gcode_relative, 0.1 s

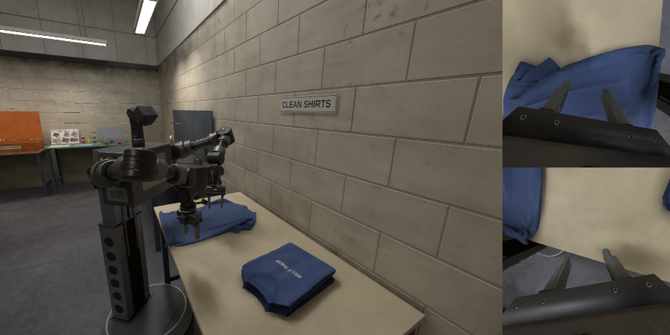R 431 -188 171, 0 12 -99, 95 -31 -4, 60. L 428 127 173, 0 -12 -99, -95 -31 4, 60. Base. Camera 887 -1054 722, -20 95 -24, 98 21 2

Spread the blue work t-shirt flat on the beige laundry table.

T1 G91 G1 X0.3 Y0.1 Z0.1
M100 (base) 1.5 0.0 3.0
